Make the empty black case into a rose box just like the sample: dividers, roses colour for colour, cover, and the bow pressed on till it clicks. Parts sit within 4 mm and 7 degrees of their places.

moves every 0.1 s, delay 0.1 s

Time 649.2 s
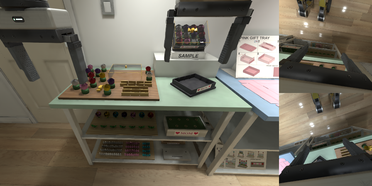C533 R531520313500600500401500510110e582478264 L454529307500600500401500510110e395490268 E506533

hold
R504503497
R510508492
R518514486
R526520479
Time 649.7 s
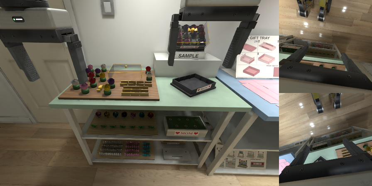C533 R534522310500600500401500511110e585479263 L454529307500600500401500510110e395490268 E506533

R532524475e537511478
R535526473e537514475
R535527472e537518474
R535527472e536522474
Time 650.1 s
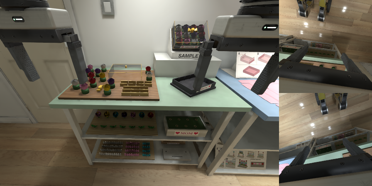C533 R548533299500600500401500510110e600483254 L454529307500600500401500510110e395490268 E506533

R534526472e535528475
R534527472e536537477
R535527472
R536527472
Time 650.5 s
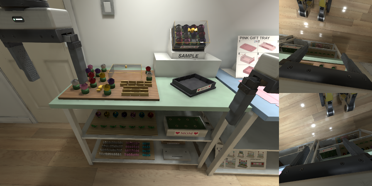C533 R563545287500600500401500510110e617497243 L454529307500600500401500511110e395490268 E506533

R535526473
R534526473
R535527472
R535527472
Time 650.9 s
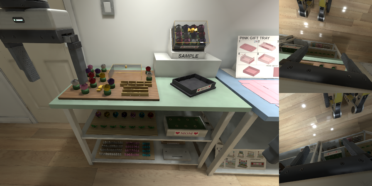C533 R578557275499600500401499510110e628518229 L454529307500600500401500510110e395490268 E506533

R532524475
R527520479e495542468
R521515484e494524470
R515510489e495511477
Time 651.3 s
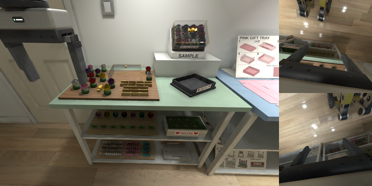C533 R591567265499600500401499511110e629542213 L454529307500600500401500510110e395490268 E506533

R508505495e497503489
R503502498
hold
hold
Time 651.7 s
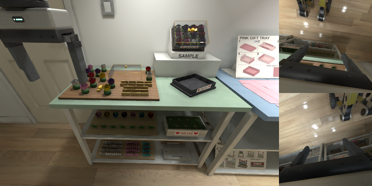C533 R594569262500600500401500510110e627546206 L454529307500600500401500510110e395490268 E506533

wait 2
L500500502501500500500
L501500506503501500500
L502501510506502500500
L502501514508503499500
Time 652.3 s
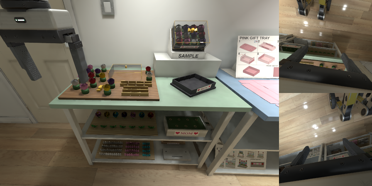C533 R594569262500600500401500510110e627546207 L454529309500600503401500511110e395490268 E506533

L502500518510503499500
L503499522512504499500
L505497525514505500500
L505495529516506500500
